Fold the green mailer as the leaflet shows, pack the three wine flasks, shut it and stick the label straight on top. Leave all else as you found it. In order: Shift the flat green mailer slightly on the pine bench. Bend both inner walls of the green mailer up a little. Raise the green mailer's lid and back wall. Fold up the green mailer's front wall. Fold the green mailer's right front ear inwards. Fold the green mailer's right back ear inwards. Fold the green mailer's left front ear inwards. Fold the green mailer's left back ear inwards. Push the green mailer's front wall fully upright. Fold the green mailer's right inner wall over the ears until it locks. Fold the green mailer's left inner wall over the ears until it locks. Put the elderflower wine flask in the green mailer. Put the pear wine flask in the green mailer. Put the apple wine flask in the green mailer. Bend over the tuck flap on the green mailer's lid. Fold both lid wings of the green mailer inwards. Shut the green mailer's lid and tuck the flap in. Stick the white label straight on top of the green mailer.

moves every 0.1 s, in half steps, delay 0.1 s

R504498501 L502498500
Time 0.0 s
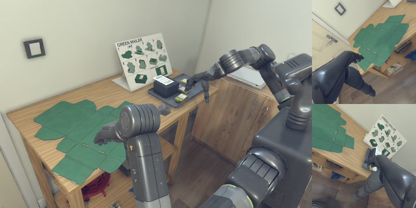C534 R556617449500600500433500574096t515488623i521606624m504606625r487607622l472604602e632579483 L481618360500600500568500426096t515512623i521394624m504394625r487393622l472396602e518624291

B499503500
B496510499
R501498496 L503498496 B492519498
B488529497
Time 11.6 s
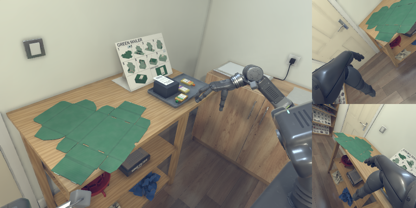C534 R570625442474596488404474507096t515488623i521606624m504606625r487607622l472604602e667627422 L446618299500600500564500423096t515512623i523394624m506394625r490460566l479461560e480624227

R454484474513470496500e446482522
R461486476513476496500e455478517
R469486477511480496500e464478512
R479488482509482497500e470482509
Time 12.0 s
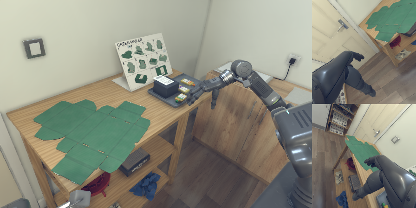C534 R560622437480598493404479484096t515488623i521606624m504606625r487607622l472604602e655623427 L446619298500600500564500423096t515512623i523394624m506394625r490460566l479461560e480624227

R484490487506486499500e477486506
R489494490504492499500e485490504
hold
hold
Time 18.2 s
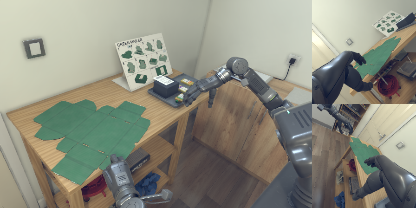C534 R557620434482598495405481475096t515488623i521606624m504606625r487607622l472604602e650620428 L481649361474577557533563430060t515492624i524418626m506415625r490460566l479461560e472631242

L503526494534500516500t500490500i500506500m500510500
L502526498536500518500t500498500i500504500m500505500
L502524498536500518500t500498500m500503500e510540502
L500524498536500516500i500502500
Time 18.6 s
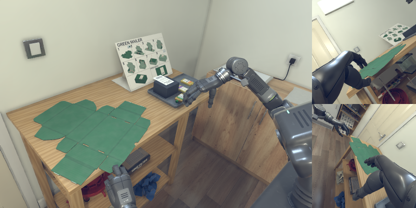C534 R557620434482598495405481475096t515488623i521606624m504606625r487607622l472604602e650620429 L481655361466557575524582448037t515480624i524428626m506428625r490460566l479461560e475638238

L500524498536500516500t501489498i499506498m500506498r500500498l500500498
L502526498536500518500t500499500i500501500m500501500r499500500l500501500
L502526502536500518500t499500500i500498500m500499500
L499524508532500515500t499503501r500500501l500500501
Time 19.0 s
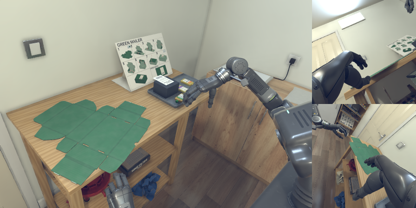C534 R557621434482598495405481475096t515488623i521606624m504606625r487607622l472604602e650620429 L481660361461531586513595472027t516474624i523432625m506432624r490460565l478461559e478649240

L492516523522500512500
L486508534513500506500
L490502525508500503500
L497498508
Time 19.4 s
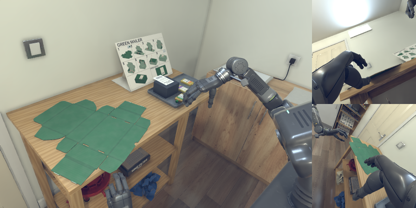C534 R557621434482598495405481475096t515488623i521606624m504606625r487607622l472604602e650620429 L479664366459512590505599490033t515477625i524429625m506429625r490460566l478461560e481660247

hold
hold
L498506512
L496512526498502500500
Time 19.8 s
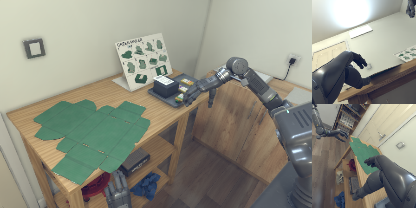C534 R557620434482598495405481475096t515488623i521606624m504606625r487607622l472604602e650620428 L478664367459510591505599491033t515477625i524429625m506429625r490460566l478461560e481661248

L493508531
L489500529
L490498527e494506525
L490496523
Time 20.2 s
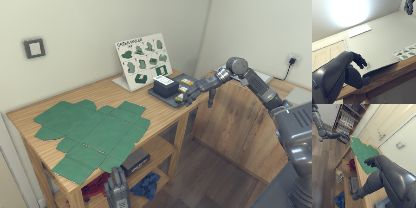C534 R557621434482598495405481475096t515488623i521606624m504606625r487607622l472604602e650620428 L476666373460511591505599490033t515477625i524429625m506429625r490460566l478461560e481664253

L494498513
hold
hold
hold
L500496498502498502500t500494500i500504500m500504500
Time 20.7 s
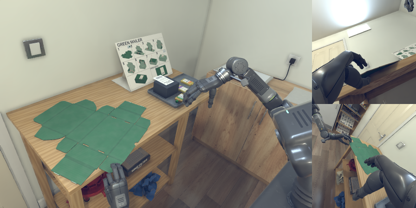C534 R557620434482598495405481475096t515488623i521606624m504606625r487607622l472604602e650620429 L475666377460511591505599490033t515477625i524429625m506429625r490460566l478461560e480664256

hold
L502498498t500494500i500504500m500504500
Lt500495500i500504500m500504500
Lt500496500i500504500m500504500
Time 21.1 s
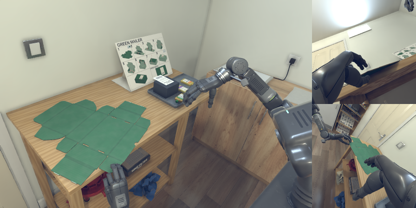C534 R557621434482598495405481475096t515488623i521606624m504606625r487607622l472604602e650620429 L475665377459510591504599490024t515472625i524433625m506433625r490460566l478461560e480665257

Lt500496500i500505500m500504500
L500498498t500495500i500505500m500504500
Lt500495500i500505500m500504500
Lt500495500i500505500m500504500
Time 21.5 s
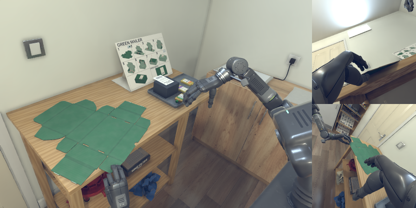C534 R557621434482598495405481475096t515488623i521606624m504606625r487607622l472604602e650620429 L475666376459510591504599491013t515467625i524438625m506438625r490460566l478461560e480665257

Lt500495500i500505500m500504500
Lt500495500i500505500m500504500
Lt500495500i500505500m500505500
Lt500499500i500505500m500505500
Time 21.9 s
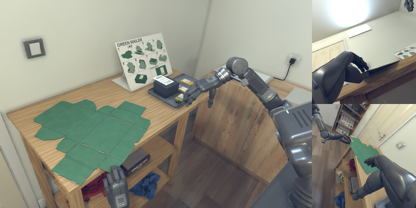C534 R557621434482598495405481475096t515488623i521606624m504606625r487607622l472604602e650620429 L475666376459510591504599490002t515461625i524444626m506443625r490460566l478461560e480665257

Lt500498499i500502499m501500500
Lt501483494i498507497m500505497r500500499l501500499
Lt504468485i496513494m499511493r500500497l501500497
Lt505460477i495519491m498517490
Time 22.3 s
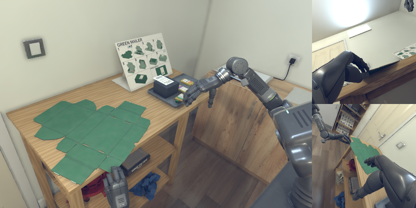C534 R557621434482598495405481475096t515488623i521606624m504606625r487607622l472604602e650620429 L475666376459510591504599490000t515460625i524446626m507445625r490460566l478461560e480665257

Lt506462478r500500497l501500497
Lt505466481i496518491m498516491
Lt502484494i498508497m499507497l500500499
Lt499500500i498499500m499500500r500500501l500500501
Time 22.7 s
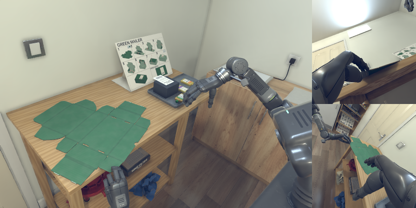C534 R557621434482598495405481475096t515488623i521606624m504606625r487607622l472604602e650620429 L475665376459510591504599491000t515458624i525447625m508446625r490460562l479461556e480665257

L502498500500500498500t499501500i498498500m498499500
Lt500501500i499498500m499498500
L500498502t500501500i500498500m500498500r500500501
L497498506t500503499i499496500m500496500
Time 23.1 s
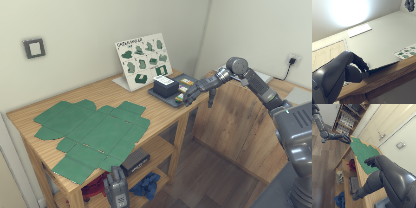C534 R557621434482598495405481475096t515488623i521606624m504606625r487607622l472604602e650620429 L475665377459510591505599491001t515461625i523445626m507444625r490460563l479461557e480665257

L494498509t500507499i500495500m500494500r500500502l500500501
L496498510m500496500l500500502
L499496506t500504500m500499500r500500502
hold
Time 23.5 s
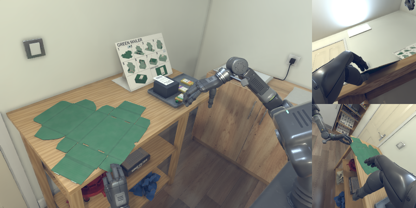C534 R557621434482598495405481475096t515488623i521606624m504606625r487607622l472604602e650620429 L474666379459510591505599491012t515466624i523440626m507438625r490460565l479461558e480666258

Ll500500501
hold
Lt500499500i500502500m500501500
Lt500495500i500506500m500505500
L498500498500500502500
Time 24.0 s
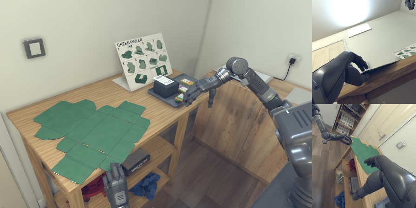C534 R557621434482598495405481475096t515488623i521606624m504606625r487607622l472604602e650620429 L474665379459510591505599491012t515467624i523440626m507440625r490460566l479461560e480666259

Lt500496500i500506499m500505500
Lt500496500i500506499m500505500
Lt500496500i500505500m500505500
Lt500499500i500501500m500501500
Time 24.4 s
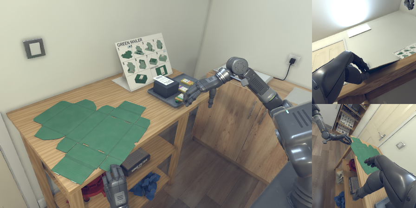C534 R557621434482598495405481475096t515488623i521606624m504606625r487607622l472604602e650620429 L474666379459510591504599491001t515463625i524447626m507446625r490460566l479461560e480665259

Lt502484493i498507496m499506496r500500498l500500498
Lt504470485i496514493m498513492r500500497l501500497
Lt505464480i496518491m498516490
Lm500516490r500500497l501499497
